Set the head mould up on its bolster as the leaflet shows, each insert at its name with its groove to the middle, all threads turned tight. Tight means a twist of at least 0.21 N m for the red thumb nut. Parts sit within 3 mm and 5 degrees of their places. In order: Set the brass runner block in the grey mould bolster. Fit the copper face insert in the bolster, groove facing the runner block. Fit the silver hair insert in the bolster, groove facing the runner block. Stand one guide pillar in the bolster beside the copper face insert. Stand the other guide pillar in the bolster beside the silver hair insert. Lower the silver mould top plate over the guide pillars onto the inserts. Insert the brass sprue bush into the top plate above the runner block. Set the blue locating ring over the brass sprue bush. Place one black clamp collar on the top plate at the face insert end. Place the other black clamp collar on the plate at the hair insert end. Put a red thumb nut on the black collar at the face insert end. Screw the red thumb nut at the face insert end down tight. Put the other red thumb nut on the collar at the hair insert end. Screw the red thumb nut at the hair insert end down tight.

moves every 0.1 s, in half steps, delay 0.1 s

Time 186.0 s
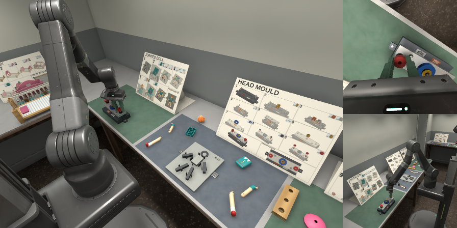C537 R409654468500600500404500529028e402519416

R502498496500614500500
R502498496500614500500
R502498496500614500500
R502498496500614500500
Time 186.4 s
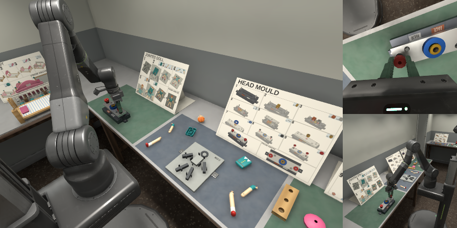C537 R409654468500600500460500592028e402519416

R502498496500614500500
R502498496500614500500
R502498496500610500500
R502498496500582500500
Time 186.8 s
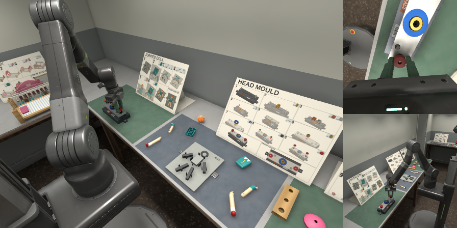C537 R409654468500600500544500590028e402519416

R502498496500554500500
R502498496500542500500
R502498496500538500500
R502498496500538500500
